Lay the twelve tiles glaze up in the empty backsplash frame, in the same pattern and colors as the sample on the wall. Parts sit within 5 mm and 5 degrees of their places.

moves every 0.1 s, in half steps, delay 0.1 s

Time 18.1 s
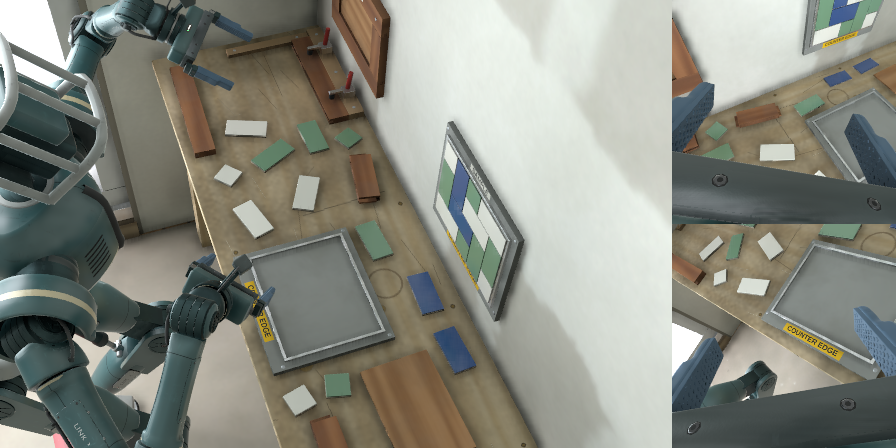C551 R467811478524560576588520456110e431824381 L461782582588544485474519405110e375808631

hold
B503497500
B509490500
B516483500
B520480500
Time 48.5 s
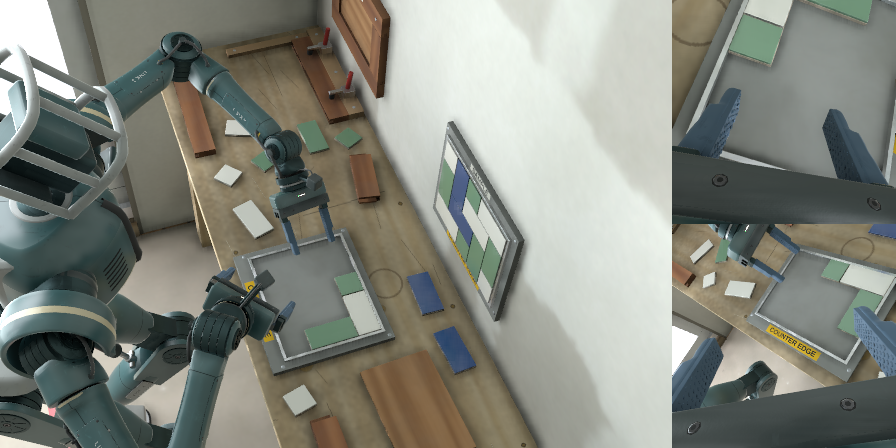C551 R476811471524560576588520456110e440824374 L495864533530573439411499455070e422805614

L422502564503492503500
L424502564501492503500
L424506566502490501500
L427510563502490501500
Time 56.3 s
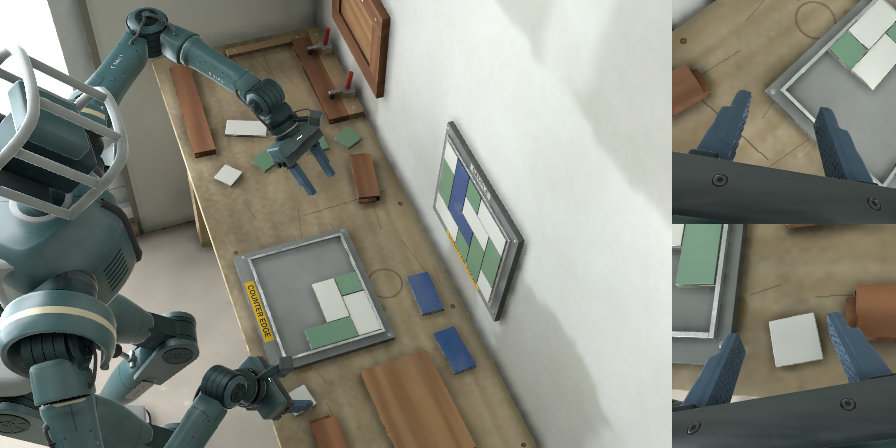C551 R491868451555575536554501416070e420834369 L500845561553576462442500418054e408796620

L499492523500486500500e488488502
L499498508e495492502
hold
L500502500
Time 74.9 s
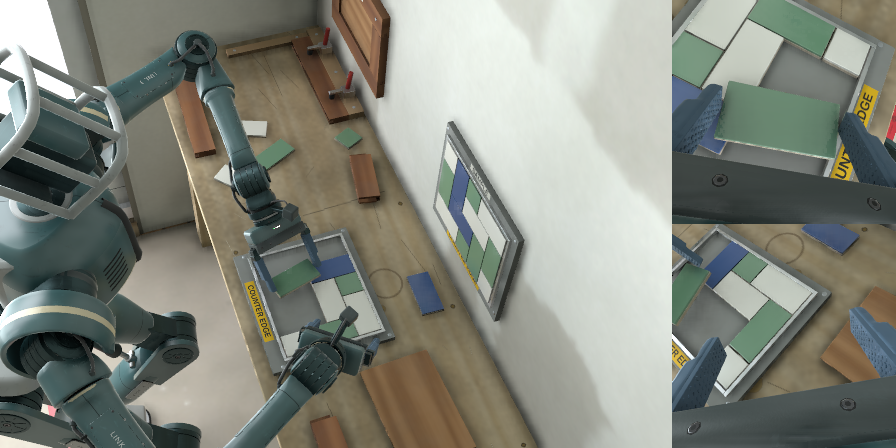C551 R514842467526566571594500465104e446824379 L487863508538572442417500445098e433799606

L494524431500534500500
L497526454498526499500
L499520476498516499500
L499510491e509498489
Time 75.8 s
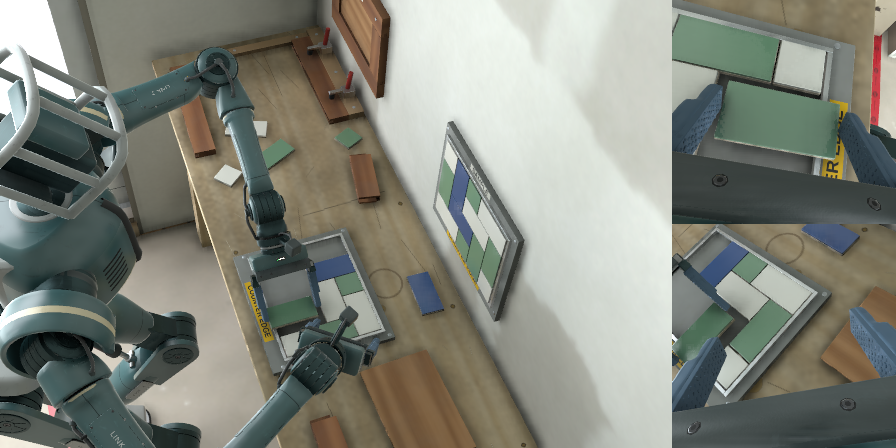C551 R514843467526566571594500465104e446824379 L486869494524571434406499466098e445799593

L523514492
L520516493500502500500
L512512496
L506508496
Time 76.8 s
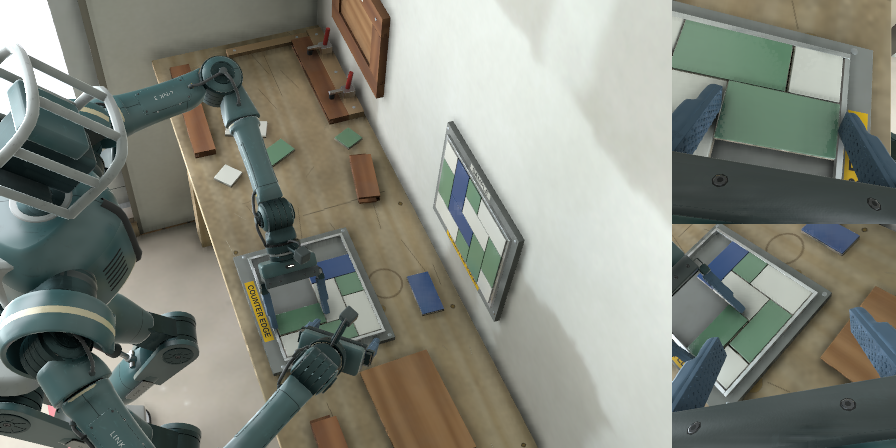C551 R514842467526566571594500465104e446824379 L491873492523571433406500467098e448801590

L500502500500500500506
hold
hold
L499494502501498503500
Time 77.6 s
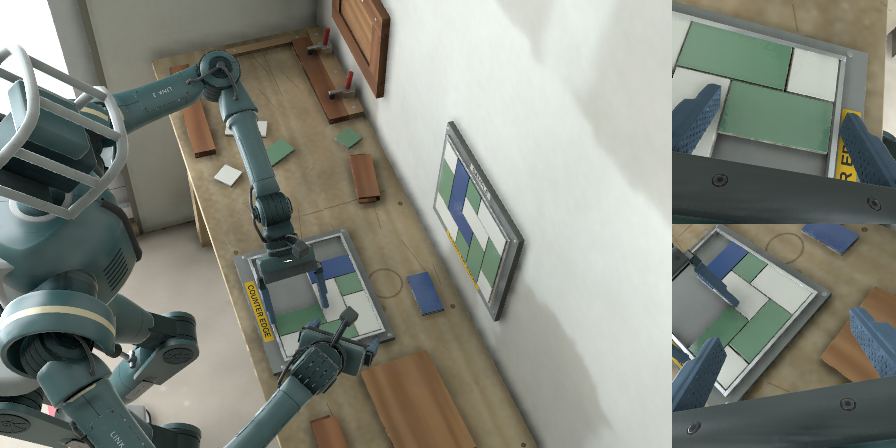C551 R514843467526566571594500465104e446824379 L490869494525571435407500464095e446798593

L466478573502482501500
L461488586501482503500e428488570
L458494593501482503500
L457498595502482501500
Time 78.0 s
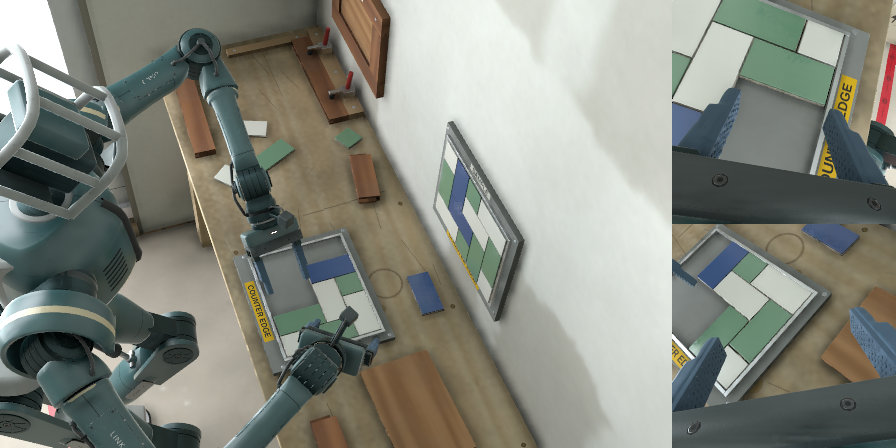C551 R514843467526565571594500466104e446824379 L483863510533572439412499452070e434795606

L457500595502484501500
L457502595501484503500
L457502595501482503500e388500543
L455502594501482503500
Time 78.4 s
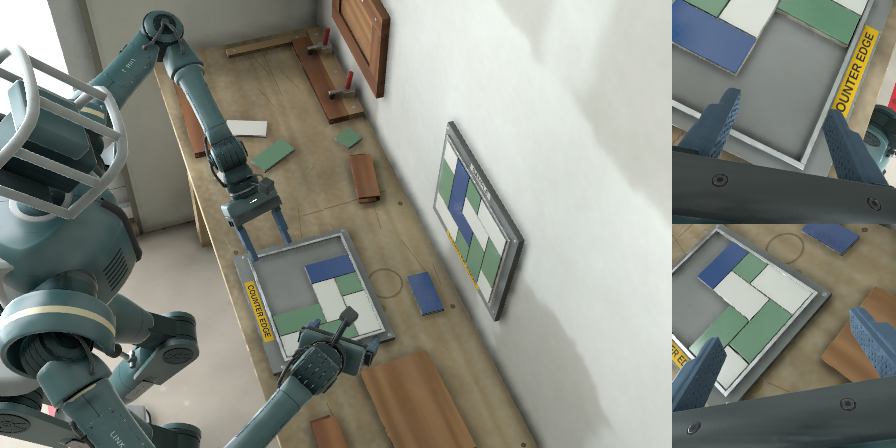C551 R514843467526565571594500466104e446824379 L474863530540573445419499441070e412796619

L457500595502482501500
L456500597502482501500
L457502597501482503500
L456502597501482503500
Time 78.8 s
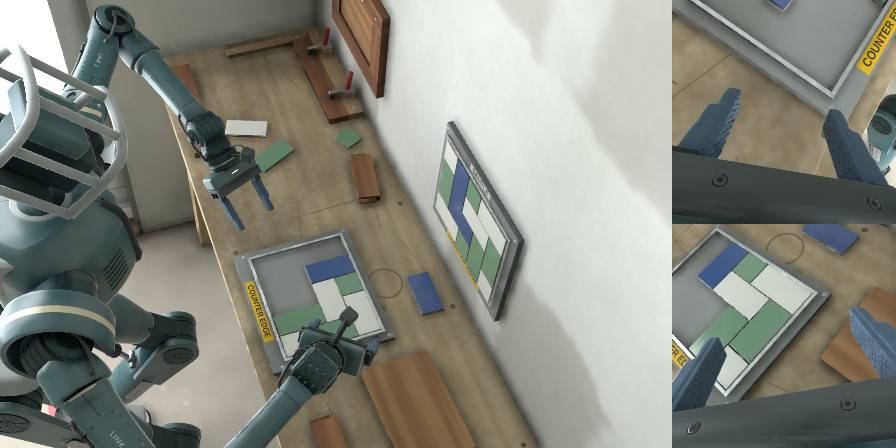C551 R514843467526565571594500466104e446824379 L464863551547574451428499430070e384799625

L456502597502482501500
L456502599502482501500
L456506599502482501500
L459512591501482503500e419512465
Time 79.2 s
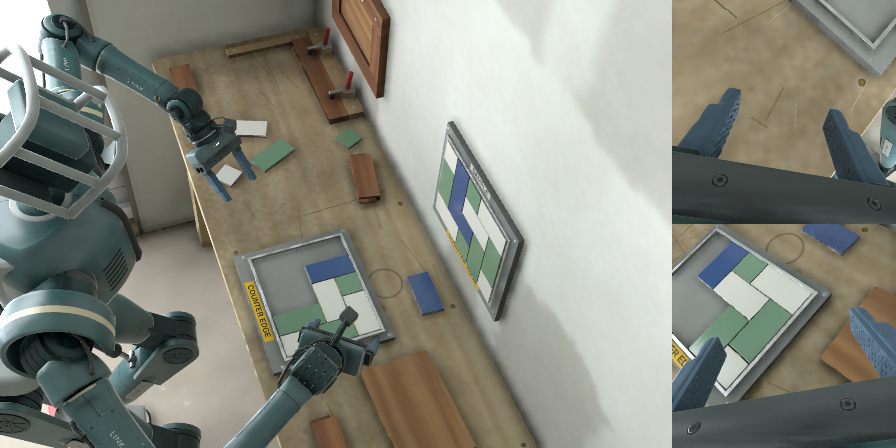C551 R514843467526565571594500466104e446824379 L454863572552575459439499421070e358802620

L466518579504482502500
L476526559502484501500
L483530541502486501500
L491524522501492503500
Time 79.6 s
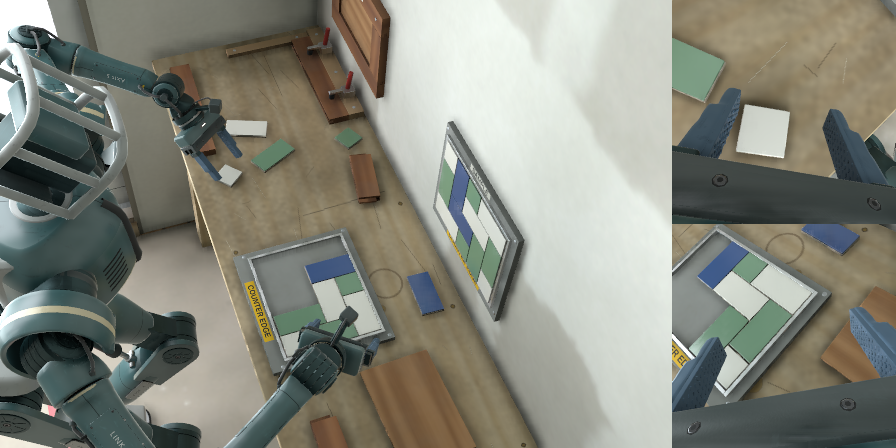C551 R514842467526565571594500466104e446824379 L447867589556576467449500414070e344804614

L496512509
hold
hold
L505512498500500500491
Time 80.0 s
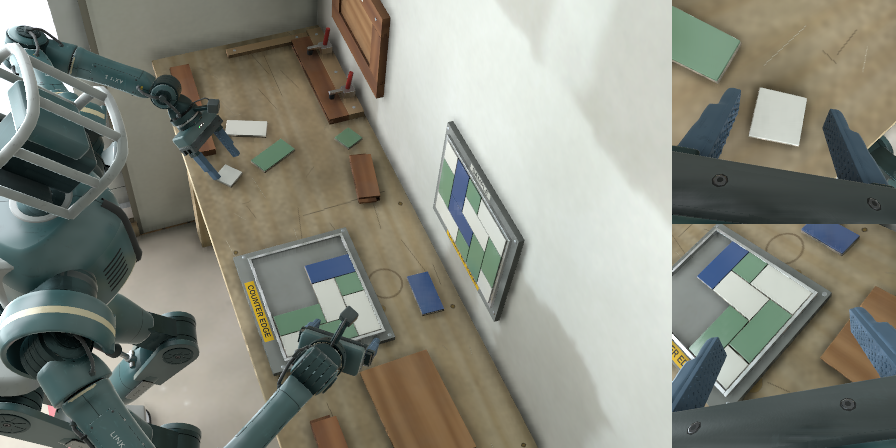C551 R514843467526566571594500465104e446824379 L446870592557576469452500412070e344803614

L508524497500502500500
L507528499
L505524498501502498500
L501516498e506504502
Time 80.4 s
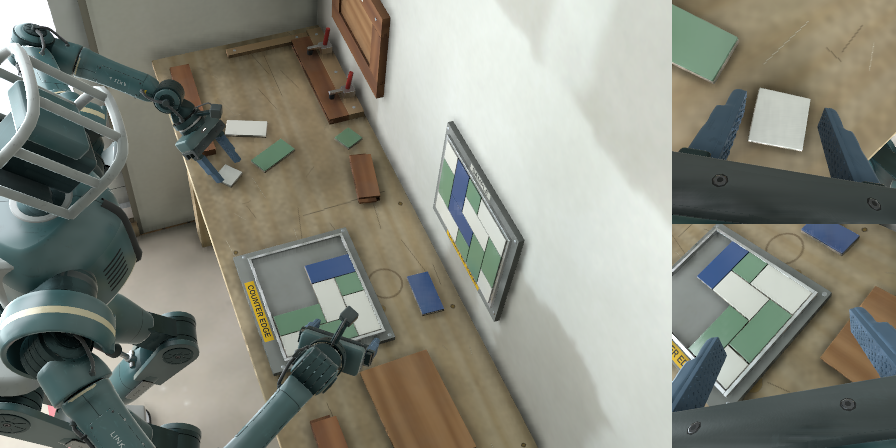C551 R514843467526566571594500465104e446824379 L447874592556576469452500412061e347803615

L500508500e498506499
hold
hold
hold
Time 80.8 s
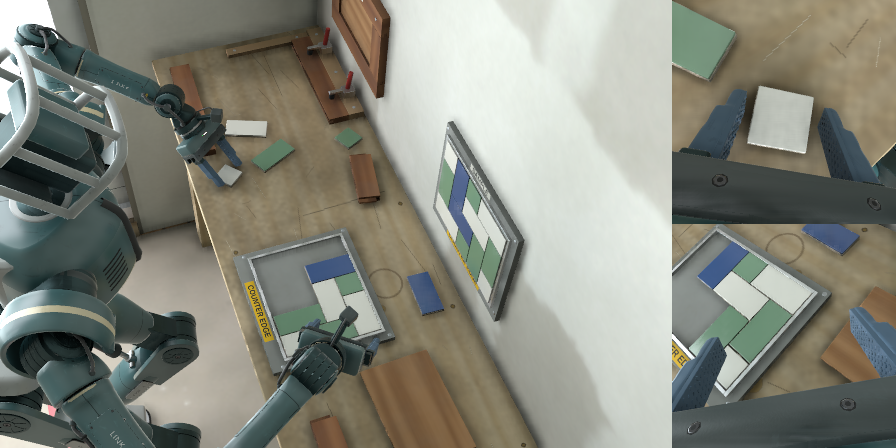C551 R514843467526566571594500465104e446824379 L447876591557576468451500413061e348804616

L500500500500500500478
hold
hold
hold
hold
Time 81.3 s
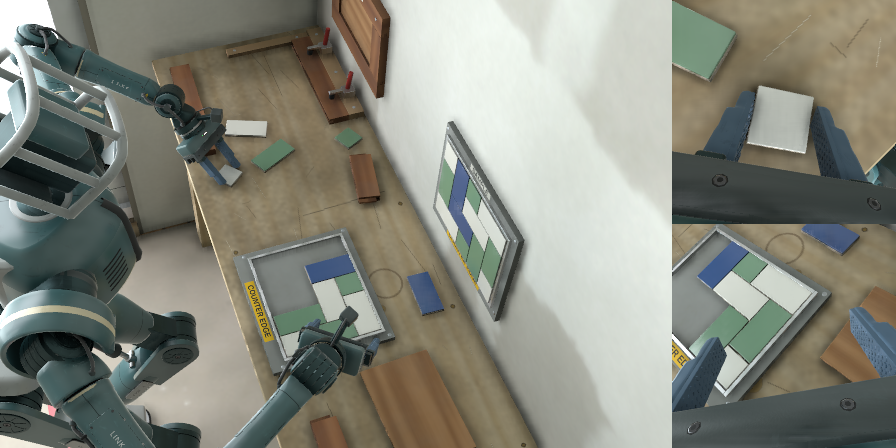C551 R514843467526566571594500465104e446824379 L447876591557576468451500413048e348804616

hold
L503490499500498500500
L507470494500496500500
L517456485500488500500
L531454472499480502500
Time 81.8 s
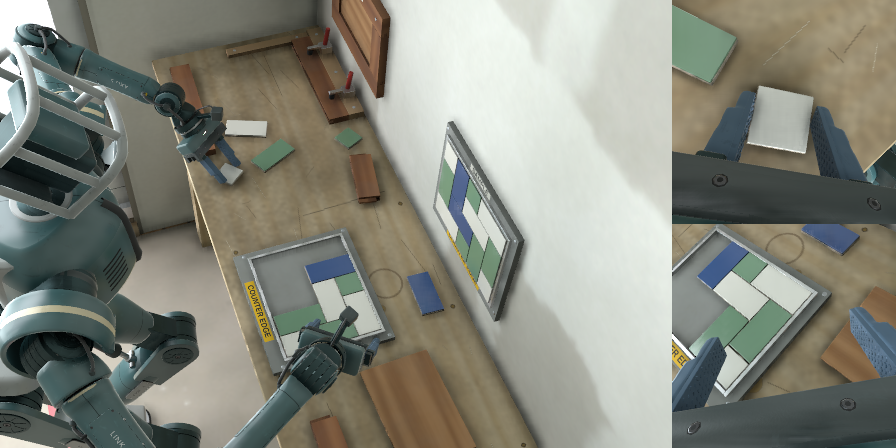C551 R514843468526566571594500465104e446824379 L448874591557576469452500412048e347804615

L547462459499474502500e542506519
L562472448500472500500
L569482442498472499500
L572490439500472500500
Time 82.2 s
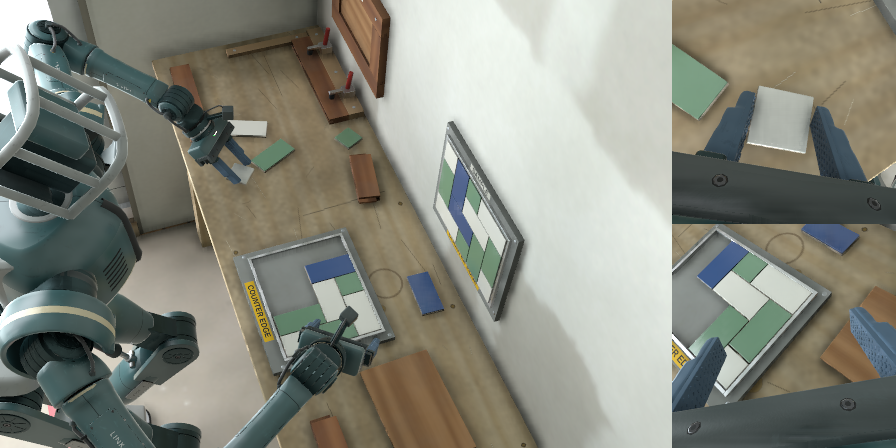C551 R514843467526566571594500465104e446824379 L457866583561577480468500405048e356804619

L574494439501472498500
Re500500500 L578496435499470497500e673470505
L580498431498470499500e676482485
L582500425498470499500
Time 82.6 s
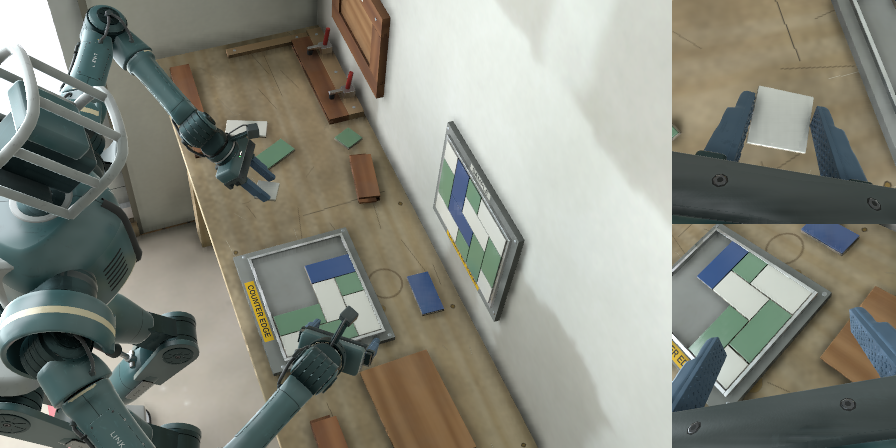C551 R514842467526566571594500465104e446824379 L473864569565576493488501401048e389798624

L583498428498470499500
L581502427498470499500
L575506431500472500500e628502418
L566510438500472500500e610500415
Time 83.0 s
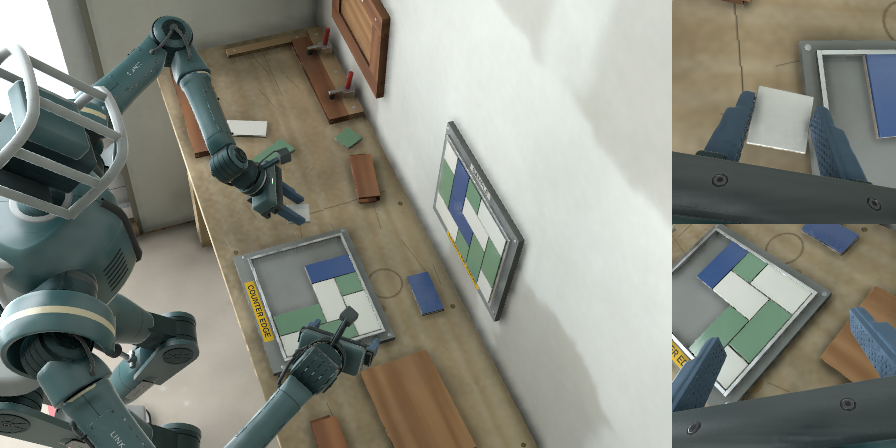C551 R514843467526566571594500465104e446824379 L491864554565576507511500401048e424798613

L554514451500474500500e583504423
L536520465500478500500
L522520479500484500500
L510510491499492497500
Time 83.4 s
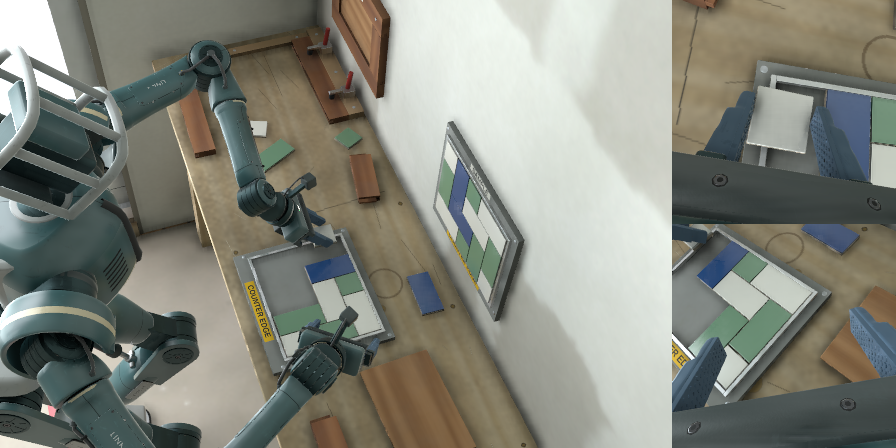C551 R514843467526566571594500465104e446824379 L503868543561576520530501405048e443799597

hold
L500500500500500500500
hold
hold
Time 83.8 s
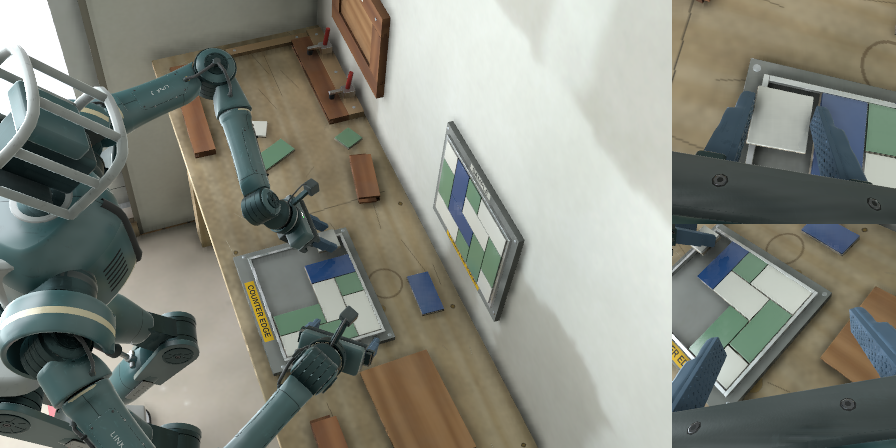C551 R514842468526566571594500466104e446824379 L504869542561576522534500406048e444800595

L510506496
L518514492
L516516492
L510512496
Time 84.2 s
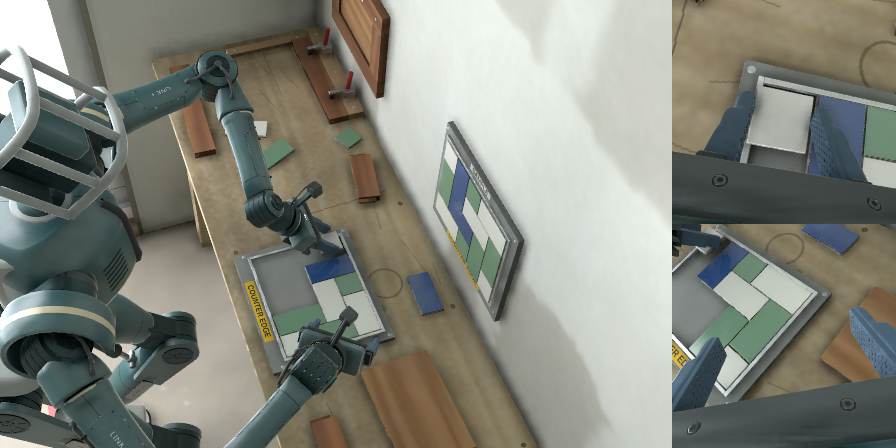C551 R514843467526566571594500465104e446824379 L506871541561576522534501406048e445801593

L505510498
L504506500
hold
L502502501
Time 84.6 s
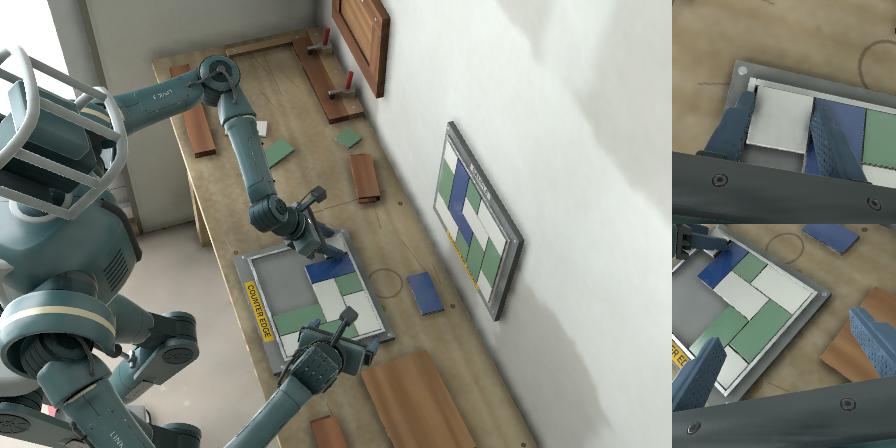C551 R514842467526566571594500465104e446824379 L508873540561576522534501406048e446803592

hold
hold
L500502500499500502510
L500502500501500503506
L500502500502500501500
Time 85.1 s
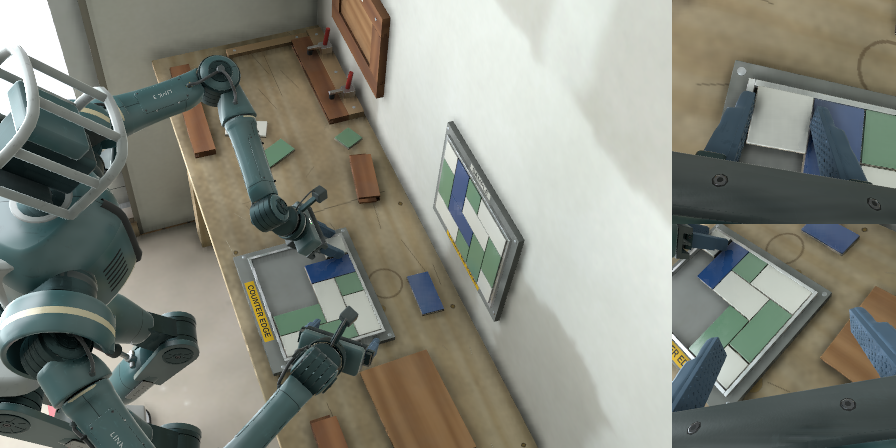C551 R514842467526566571594500465104e446824379 L508873540561576522534500406052e446803592

hold
L500500500
L505488498
L512474492501500498540
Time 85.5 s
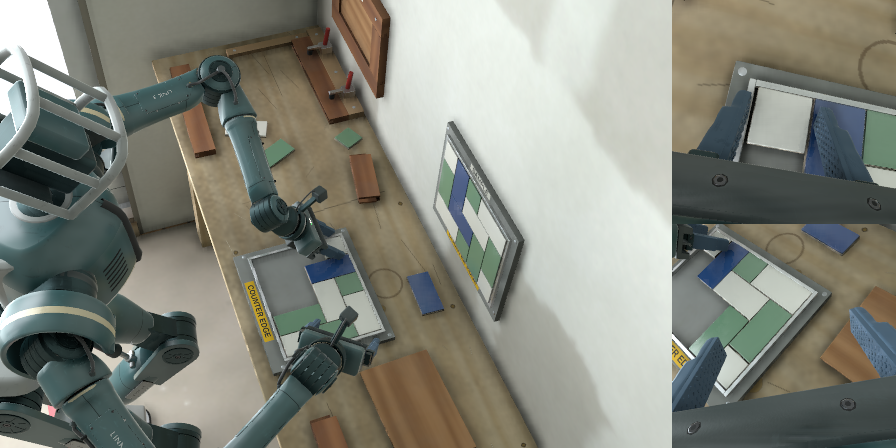C551 R514843467526566571594500465104e446824379 L508873540561576522534501406054e446803592

L529466482500502494540
L547470474502502494540e522482468
L567478462502500494540
L582484453502502494537
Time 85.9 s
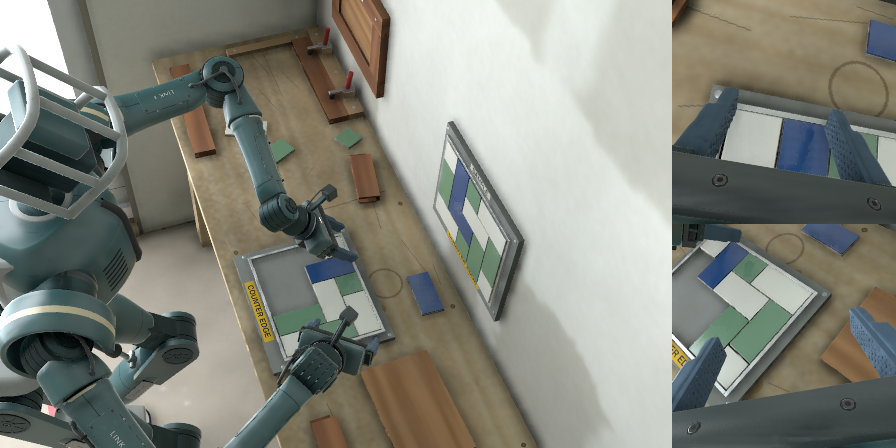C551 R514842468526566571594500465104e446824379 L516866536563574523533501406078e449800588

L590492448502502494500
L595494448500502494500
L596500444501502492500
L593506447503502493500
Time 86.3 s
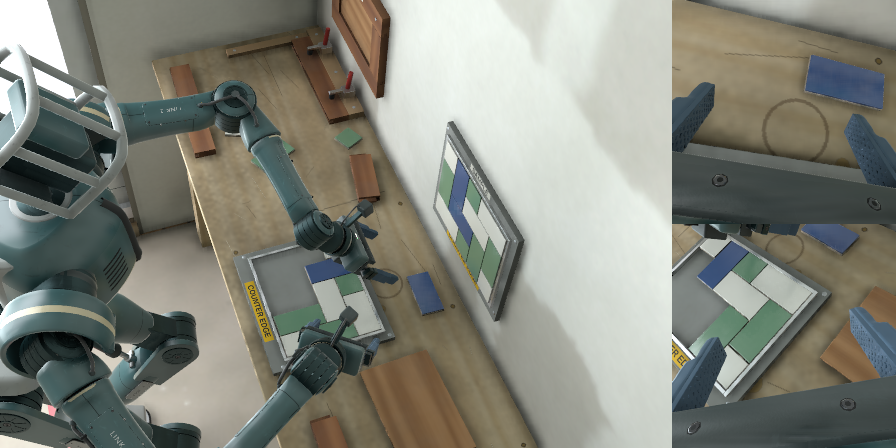C551 R514843467526566571594500465104e446824379 L536865525567571523532501405110e456802573

L584512452502502494500
L572518460500502494500
L550524473500502494500
L531524482502502494500
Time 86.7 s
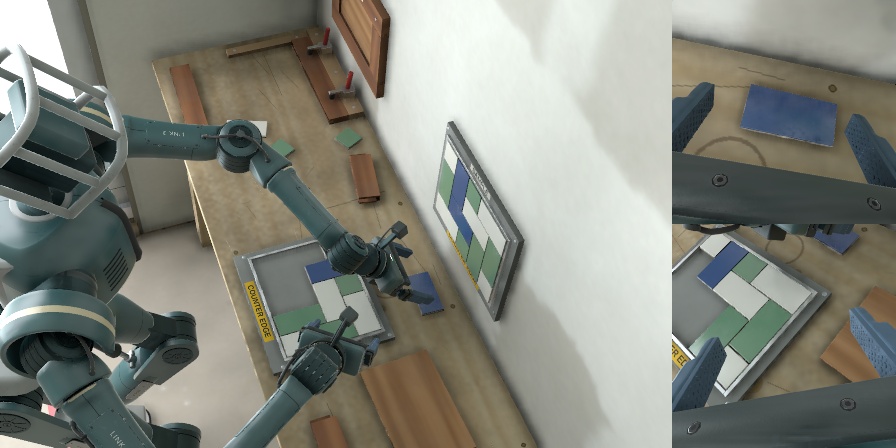C551 R514843467526566571594500465104e446824379 L553868515570568523531501405110e460808552

L515516491
hold
hold
hold
L504512502
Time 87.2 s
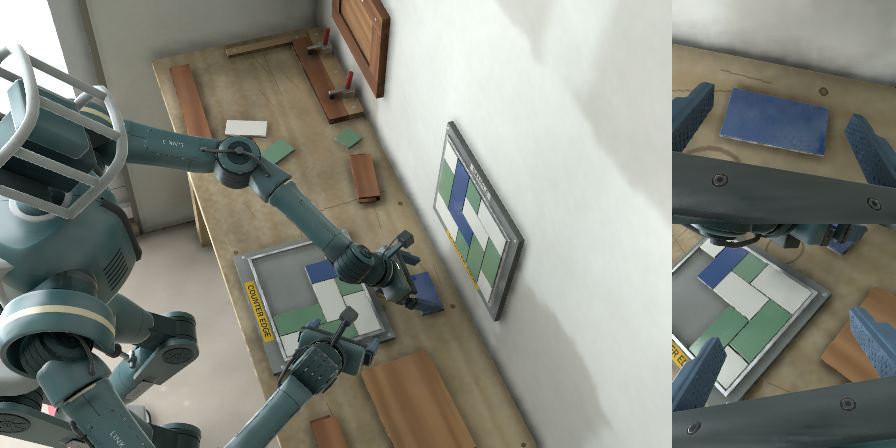C551 R514842468526566571594500465104e446824379 L555871514571566523530501405110e460811545

L507524503500502500500
L506528502
L503524503
L502516501
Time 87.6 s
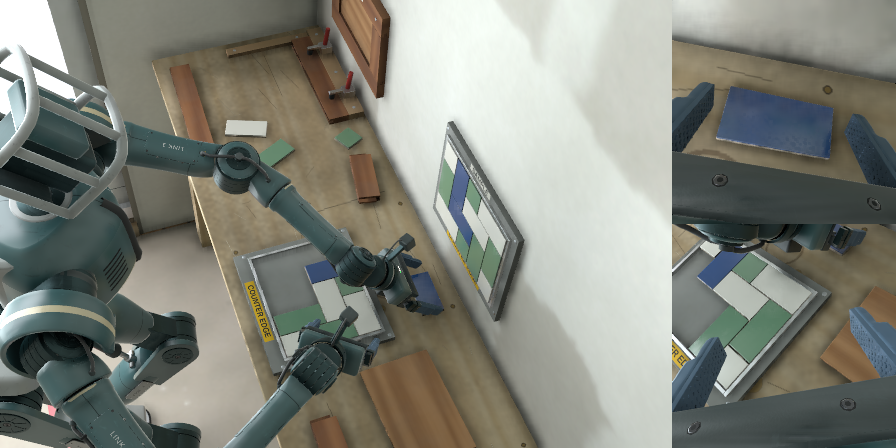C551 R514843467526566571594500465104e446824379 L556875514571566523530501404110e459814543

L500510500
hold
hold
L500500500500502500479
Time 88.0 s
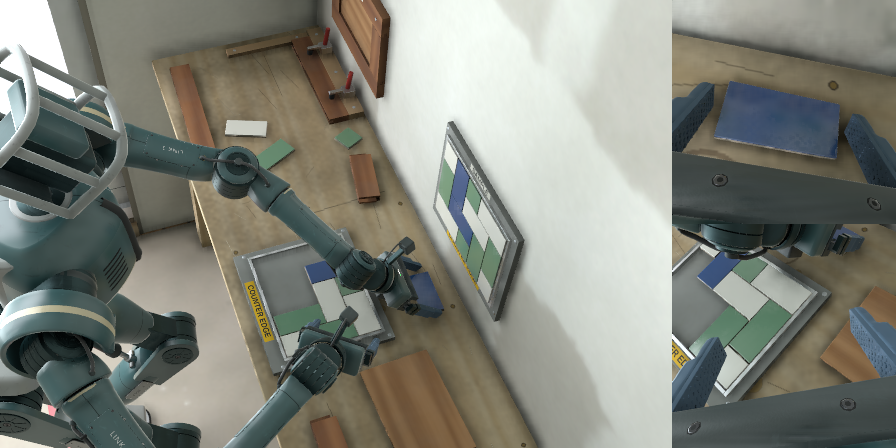C551 R514843467526566571594500465104e446824379 L557877514571566523530501404110e459815541

hold
hold
hold
L500496500
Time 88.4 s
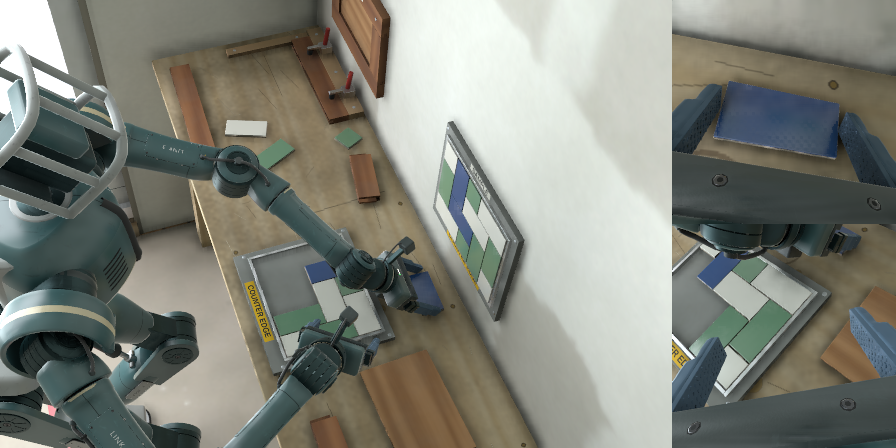C551 R514843467526566571594500465104e446824379 L557877514571566522529501404098e459815542

L496478500
L487458501
L471452501500498500500
L452454502e507454557
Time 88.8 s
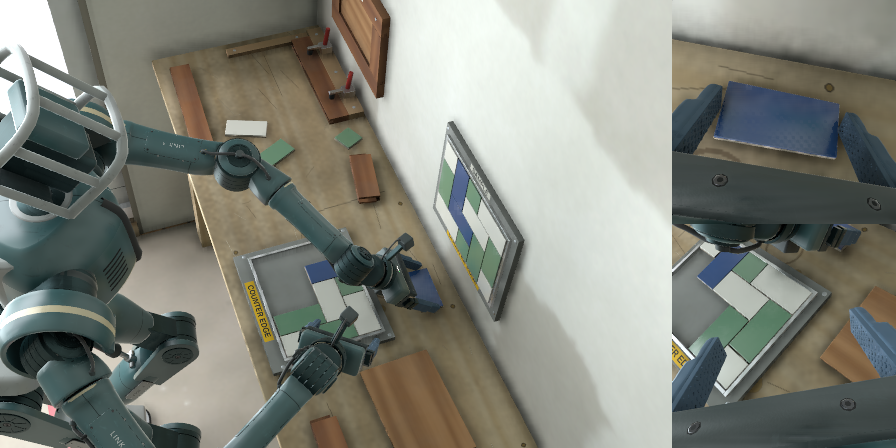C551 R514843467526566571594500466104e446824379 L555873514571566522529501404098e459812546

L432466503500498500500
L416478505500498500500
L408488504500498500500
L403496504
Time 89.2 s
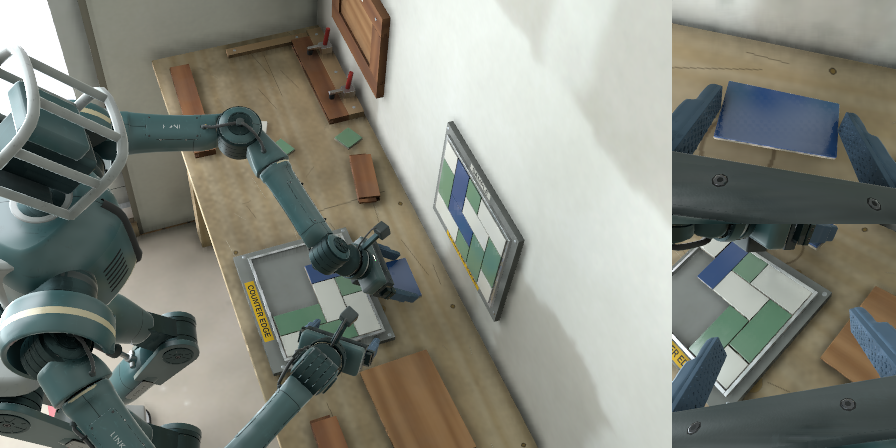C551 R514842467526565571594500466104e446824379 L541865515572566523530501405098e460804559

L402500503500496500500
L400502503e492492529
L400504503e492494525
Re499504502 L402502503e493498523
